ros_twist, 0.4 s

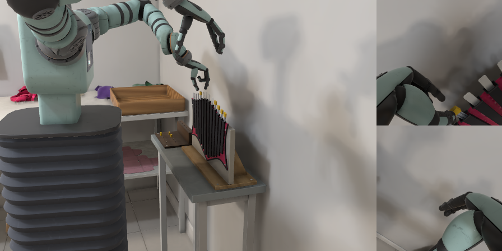R 359 -335 483, 0 0 -100, 100 0 0, 81, tips 13 -10 103, 18 89 104, 3 90 105. L 463 196 282, 10 -3 -100, -98 -20 -9, 11, tips 13 -23 105, 13 -55 106, 5 -37 62. Base. Camera 201 -1249 581, 14 95 -29, 99 -15 0

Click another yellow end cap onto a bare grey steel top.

right_twist: {linear: {x: 0.000, y: 0.000, z: 0.000}, angular: {x: 0.00, y: 0.00, z: 0.00}}
right_gripper: {position: 0.081}
right_thumb: {thumb_x: 0.000, thumb_y: 0.000, thumb_z: 0.000}
right_index: {index_x: 0.000, index_y: 0.000, index_z: 0.000}
right_middle: {middle_x: 0.000, middle_y: 0.000, middle_z: 0.000}
left_twist: {linear: {x: -0.040, y: 0.109, z: 0.024}, angular: {x: 0.02, y: 0.01, z: 0.00}}
left_gripper: {position: 0.011}
left_thumb: {thumb_x: 0.000, thumb_y: 0.000, thumb_z: 0.000}
left_index: {index_x: 0.000, index_y: 0.000, index_z: 0.000}
left_middle: {middle_x: 0.000, middle_y: 0.000, middle_z: 0.000}
cmd_vel: {linear: {x: 0.000, y: 0.000}, angular: {z: 0.000}}
